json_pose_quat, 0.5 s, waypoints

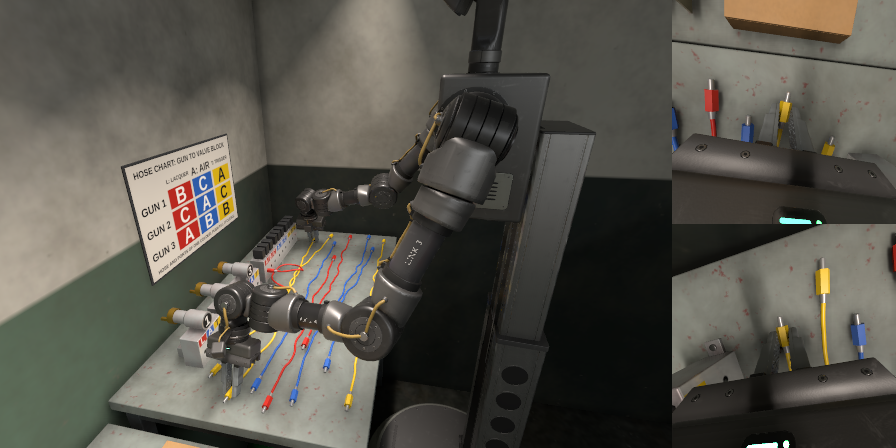R 603 -396 865, 1 -31 -95, -100 -3 0, 15. L 518 388 865, 1 31 -95, 100 -5 0, 15. Base. Camera 118 874 1512, 27 -88 -39, -96 -28 -2
{"right": {"position": [0.603, -0.396, 0.865], "rotation": [0.109, 0.709, -0.688, 0.113], "gripper": 0.015}, "left": {"position": [0.518, 0.388, 0.865], "rotation": [0.108, -0.715, -0.681, -0.113], "gripper": 0.015}, "base": [0.000, 0.000, 0.000]}

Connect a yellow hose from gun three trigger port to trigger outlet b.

{"right": {"position": [0.604, -0.392, 0.879], "rotation": [0.095, 0.788, -0.596, 0.126], "gripper": 0.000}, "left": {"position": [0.524, 0.357, 0.921], "rotation": [0.094, -0.785, -0.599, -0.125], "gripper": 0.000}}
